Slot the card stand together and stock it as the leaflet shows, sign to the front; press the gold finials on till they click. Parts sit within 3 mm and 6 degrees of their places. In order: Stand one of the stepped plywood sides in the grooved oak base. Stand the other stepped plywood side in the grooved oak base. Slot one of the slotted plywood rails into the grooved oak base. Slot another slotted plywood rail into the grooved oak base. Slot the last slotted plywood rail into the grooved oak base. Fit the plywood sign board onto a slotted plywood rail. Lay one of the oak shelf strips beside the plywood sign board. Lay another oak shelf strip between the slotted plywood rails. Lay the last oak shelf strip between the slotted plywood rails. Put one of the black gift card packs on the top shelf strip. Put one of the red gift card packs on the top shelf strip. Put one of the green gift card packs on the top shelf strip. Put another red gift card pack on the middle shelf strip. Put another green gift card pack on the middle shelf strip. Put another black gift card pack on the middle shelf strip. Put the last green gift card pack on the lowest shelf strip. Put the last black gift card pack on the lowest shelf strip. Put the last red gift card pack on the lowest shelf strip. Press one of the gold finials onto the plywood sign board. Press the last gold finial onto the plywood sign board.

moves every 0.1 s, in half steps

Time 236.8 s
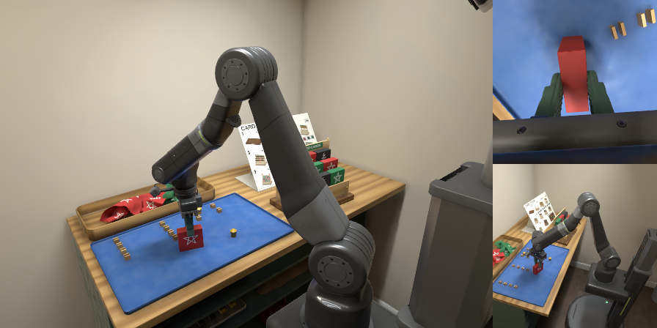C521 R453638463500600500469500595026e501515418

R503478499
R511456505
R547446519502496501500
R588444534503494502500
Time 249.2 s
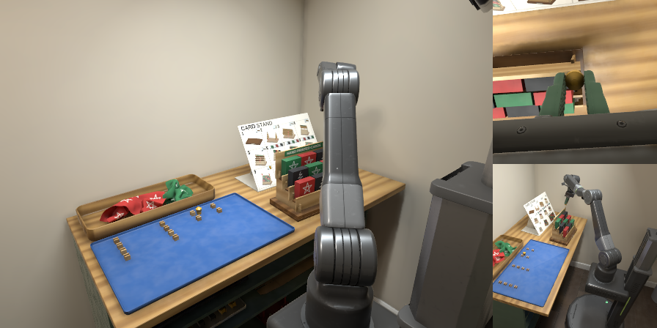C521 R583587567487597520584500554020e561531467

R498496496
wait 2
R499504494502500501500
R499510494
R501516496
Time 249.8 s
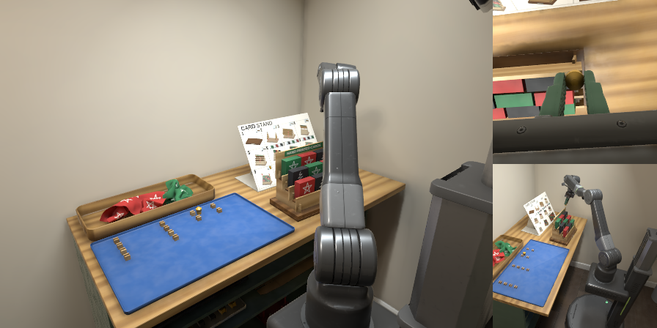C521 R583589566486597521584501554020e561531466

R499518497
R499518497
R499516497
hold
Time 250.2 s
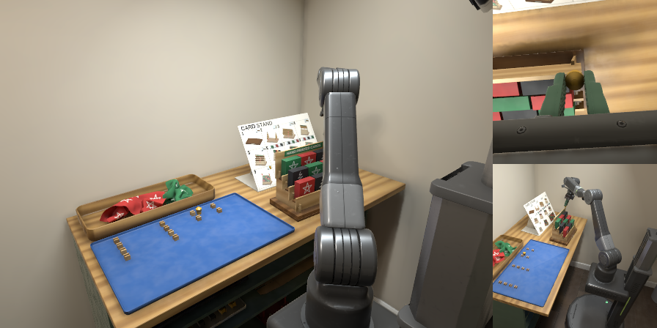C521 R583593566486597521584500554020e561531466

hold
hold
R499504497
R499512497
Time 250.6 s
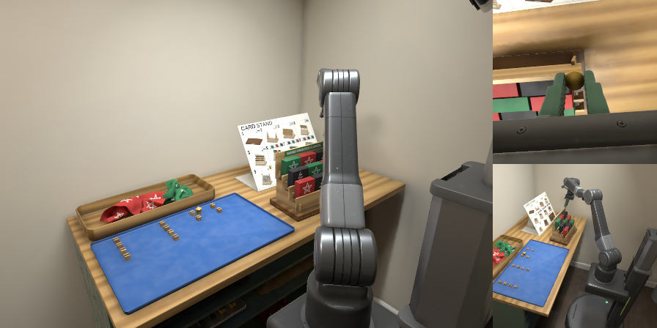C521 R583594566486597521584500554020e561531466

R499514497
R499516497
R499520497500500500500
R499524497
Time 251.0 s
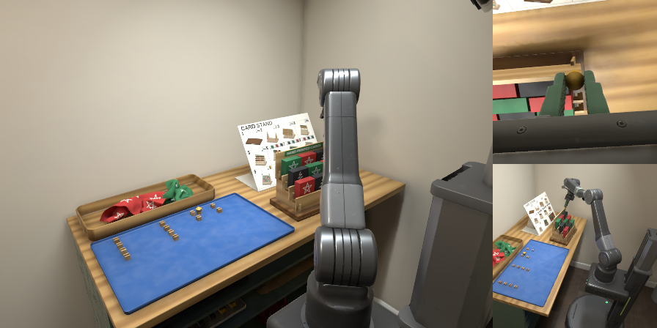C521 R583594566486596522584500554020e561530466

hold
R498520499
R498514499
R498506499
R498496499
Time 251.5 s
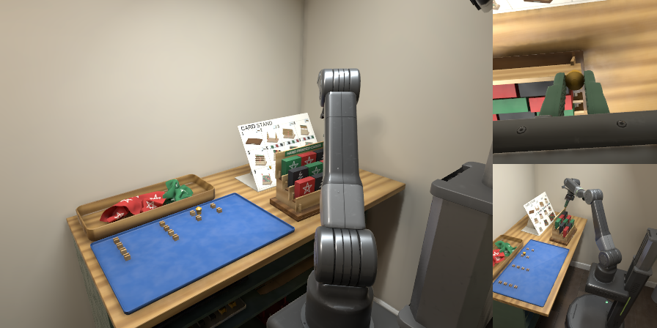C521 R583594566486597522584500554020e561530466

R497490498
R498488496
hold
hold
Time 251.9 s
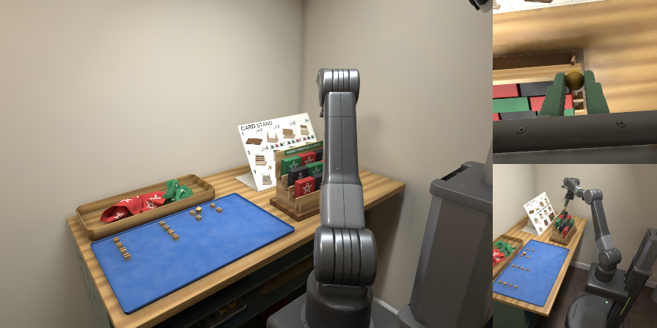C521 R583593566487597521584500554020e561530466

hold
R499502497
R499508497
hold
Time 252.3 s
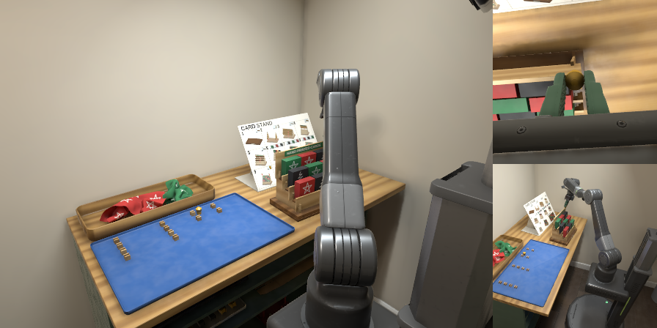C521 R583594566486597521584500554020e561530466

hold
hold
hold
R499500497500500500511
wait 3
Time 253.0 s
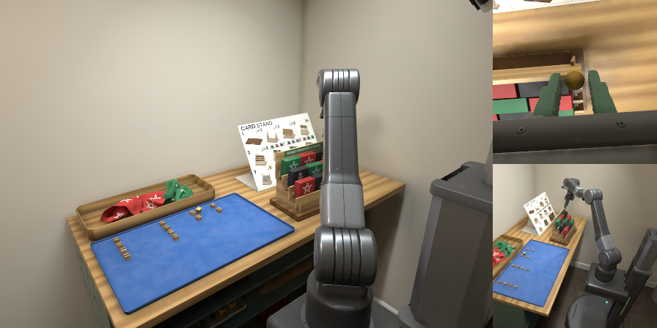C521 R583595566486597521584500554031e561531466

hold
hold
R501484496
R501466496
R479450488500496500500
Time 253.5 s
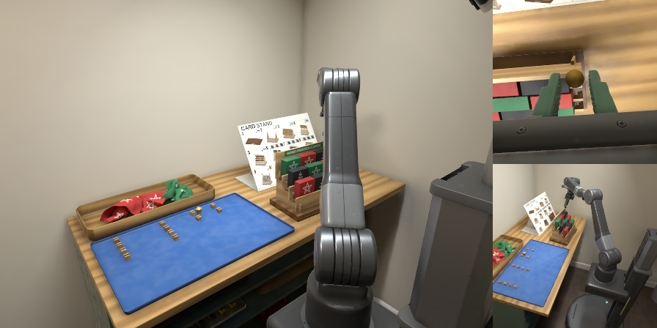C521 R583591566486597521584500554031e561530466

R443444477498486499500
R407454463497478498500
R385482453493472496500
R376504449494470494500
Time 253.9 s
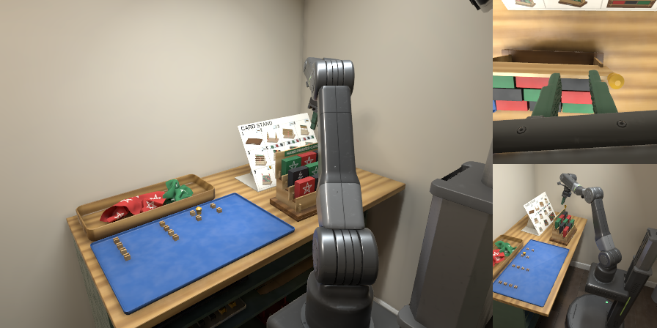C521 R565583560485598517575500566031e553524459

R374516448496470495500
R377520447495470497500
R378526448495470497500
R377530450496468495500
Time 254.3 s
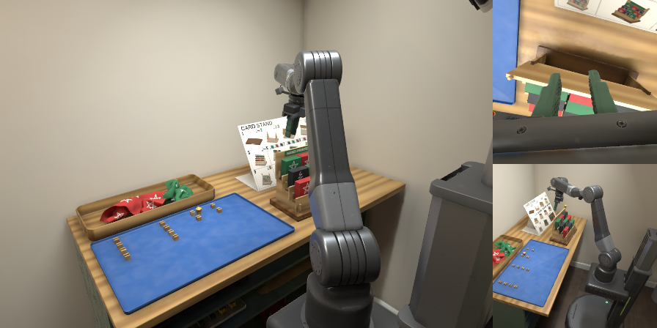C521 R538588549486599510558500581031e542518451

R376530449497468493500
R377532450497470493500
R380534449496470495500
R380536449496470495500
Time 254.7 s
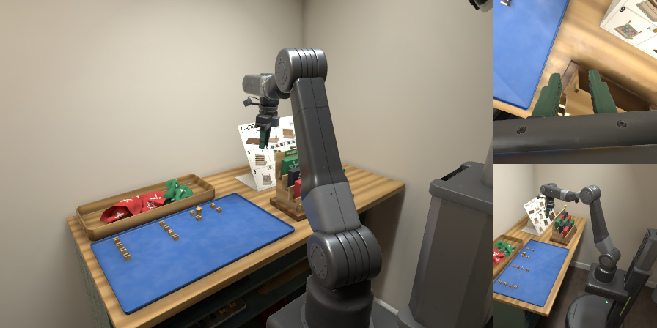C521 R512596539489599505538500593031e531516446

R381540452497470493500
R381542452499472494500
R382546453499472494500
R387552454499472494500
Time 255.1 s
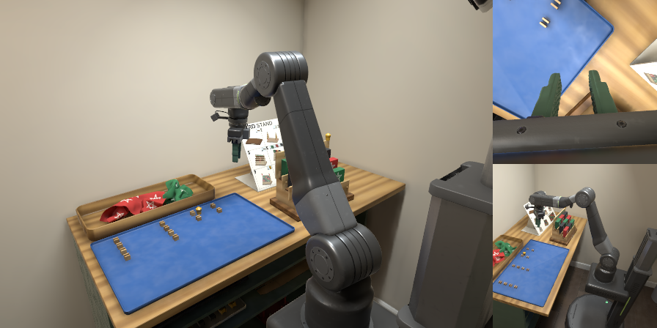C521 R486605529494600501517500599031e518519444

R388558455499472494500
R393566455501472496500
R399574460501474496500
R415582465499478497500
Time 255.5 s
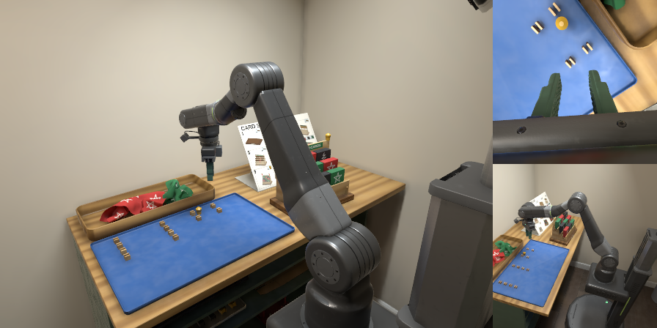C521 R462620519498600500496500600031e504525444

R434588473499484497500
R459580482501490498500
R479558491
R495532497
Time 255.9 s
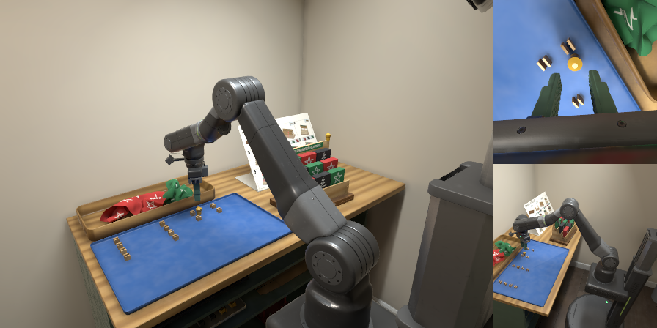C521 R452637516500600500488500599031e495533447

R501512498
hold
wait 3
R503498499
R504500501
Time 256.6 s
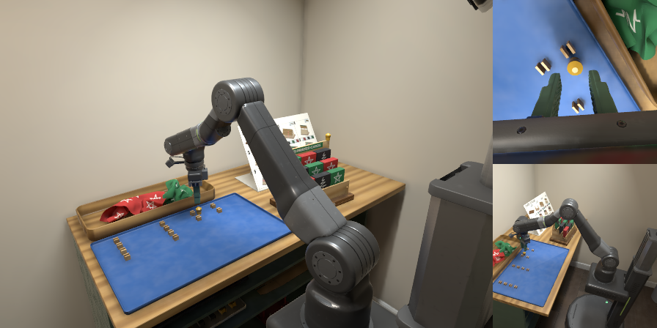C521 R452638516500600500488500599031e495533447

hold
hold
hold
R501510498500498500504
R501524498
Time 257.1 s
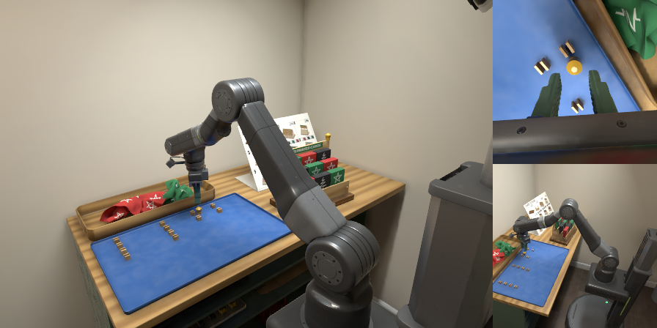C521 R452639516500600500487500599031e495534448

R501534498500500500500
R501534498
R501530498
R501522498
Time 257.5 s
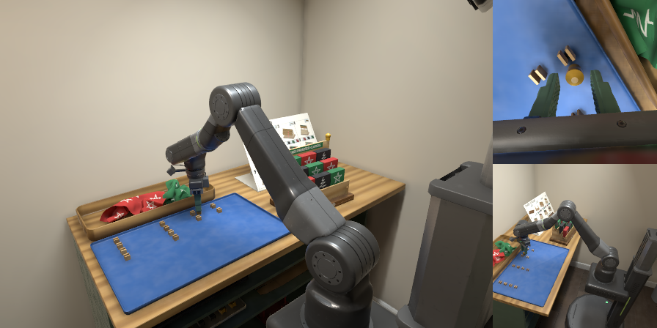C521 R452647516500600500487500599035e493537450

R501510498
R501502498
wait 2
R501498498500500500465
hold
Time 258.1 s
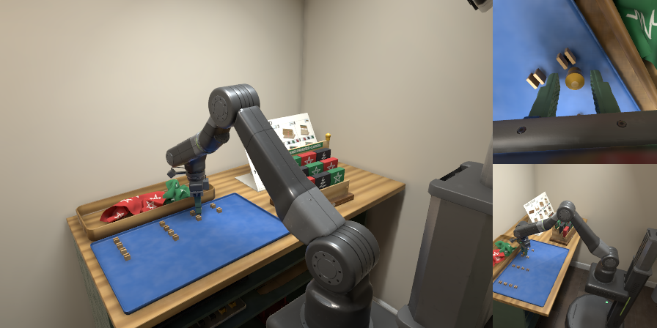C521 R452648516500600500487500599035e492537450

hold
hold
hold
hold
R503488499
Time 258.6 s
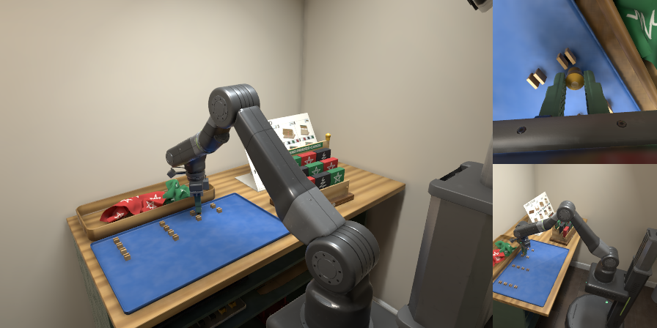C521 R452648515500600500487500599020e492537450

R503470499
R521448504500508500500
R553432511500522500500
R581420515500534500500
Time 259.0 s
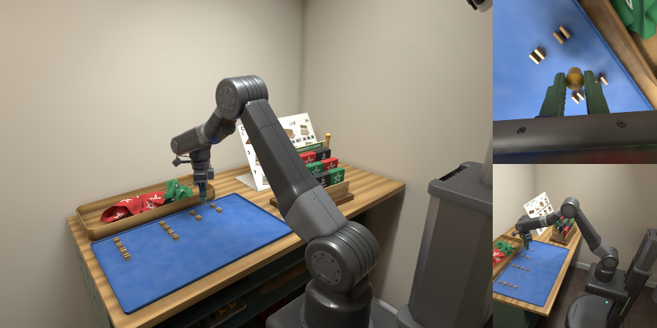C521 R459636517500600500498500600020e497532448

R594414517500540500500
R598412519500542500500
R599414517498542499500
R599414517498542499500
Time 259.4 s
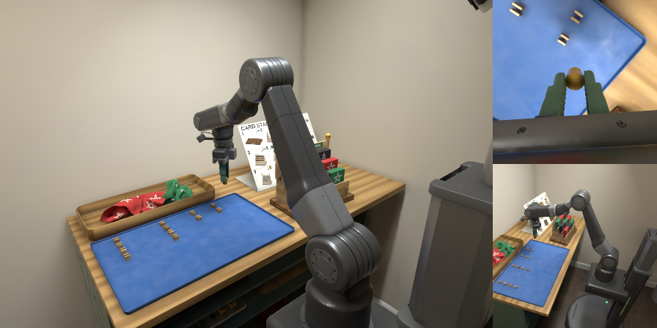C521 R480618521499600500529500596020e512521444

R599414520500542500500
R599414520500542500500
R600416519499542497500
R603418518499544497500
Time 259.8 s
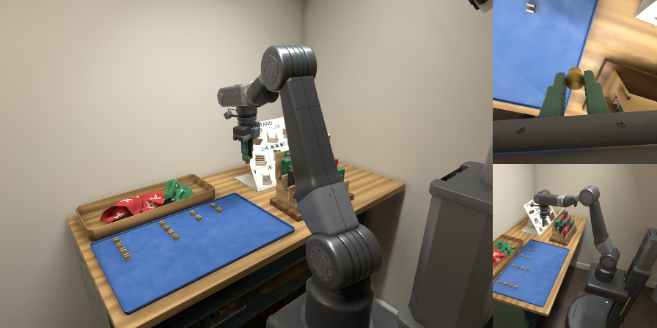C521 R502600526500600500558500581020e524515440

R605420519500544500500
R602428520500542500500
R594442517500540500500
R575468514498532499500
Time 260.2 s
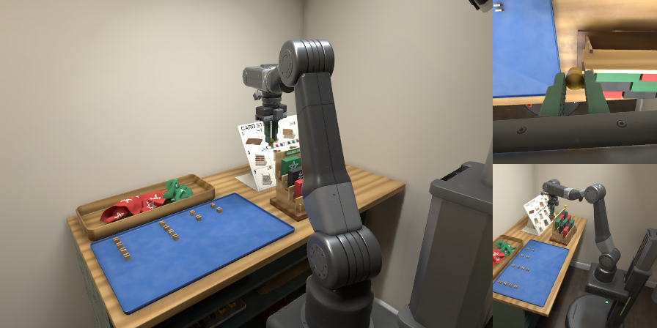C521 R523586530499600500580501560020e534512439

R548498508499520497500
R522512503501510498500
hold
hold
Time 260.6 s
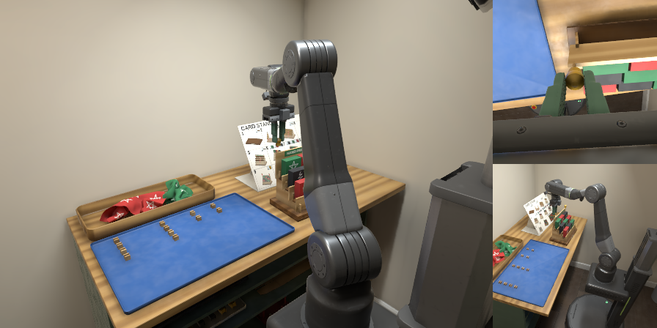C521 R528587531500600500584500554020e536512440

R499498497
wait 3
R499498494
hold
hold
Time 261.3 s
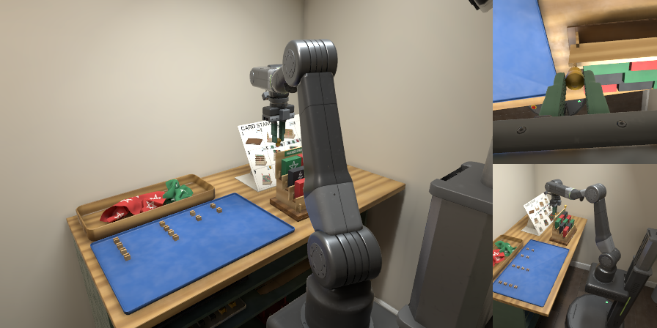C521 R528587531500600500584500554020e536512440

hold
R499504497
R499512497
R499516497502500501500
R501518498
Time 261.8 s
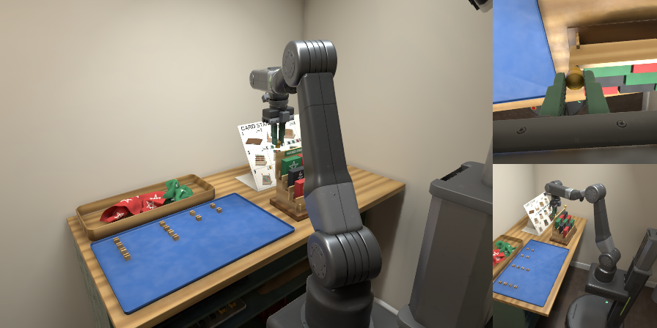C521 R528590531500600500584500554020e536512440

R501516498
R499516497
R499510497
hold
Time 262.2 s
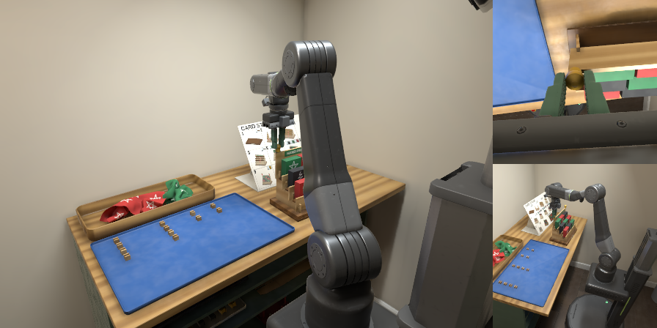C521 R528593531499600501584500554020e535513441

hold
hold
R499504497
R499510497
R499514497
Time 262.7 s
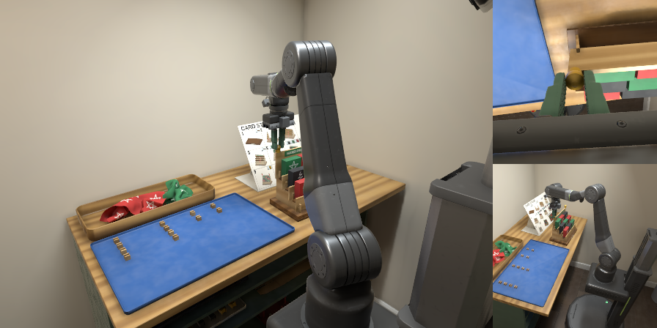C521 R528594531499600501584500554020e535513441

R499518497
R499522497
R499522497
hold
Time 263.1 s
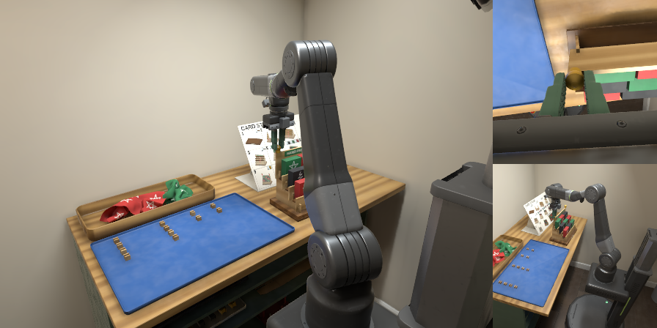C521 R528594531499600502584500554021e535513441

hold
R499512497
R499504497
R501496498
R501488498
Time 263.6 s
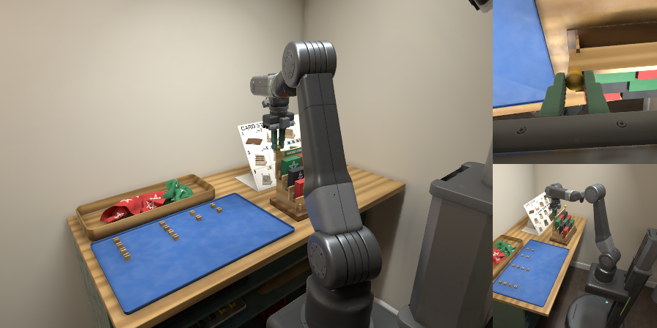C521 R528594531499600501584500554020e535513441

R499486497
hold
hold
hold
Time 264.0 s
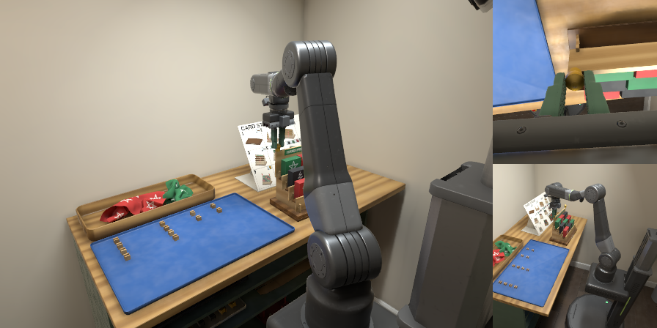C521 R528593531499600500584501554020e536513441

R501504498
R501510498
R499508497
hold
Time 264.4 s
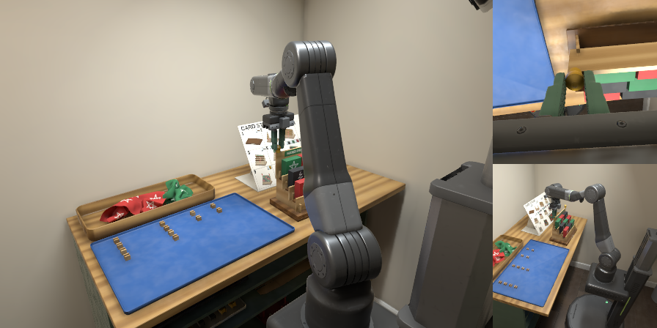C521 R528594531500600501584500554020e535513441

hold
hold
R499500497500500500511
hold
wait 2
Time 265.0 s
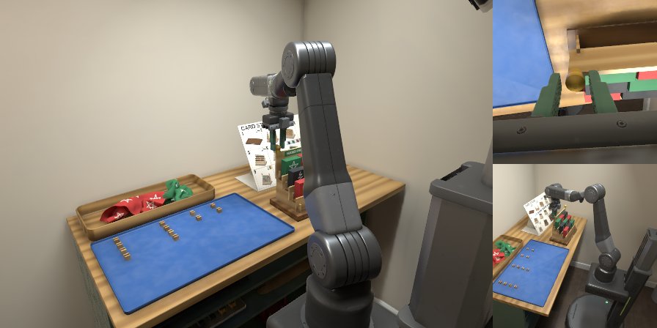C521 R527595531500600501584500554031e535513441

R502486497
R502466497
R504458472
R510466423
